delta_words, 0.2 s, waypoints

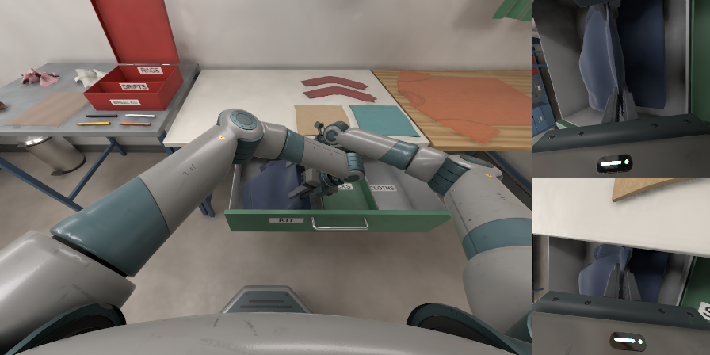R 108 616 556, -52 84 17, 85 53 1, 8. L 108 616 393, -53 83 16, 85 53 1, 8. Base. Head 0 51. Camera 705, 0 79 62, 100 0 0

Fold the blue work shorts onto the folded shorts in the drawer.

R right 14 down 9 away 3 tipaway 0 close 3 L right 14 down 9 away 3 tipaway 0 close 2 B500500500
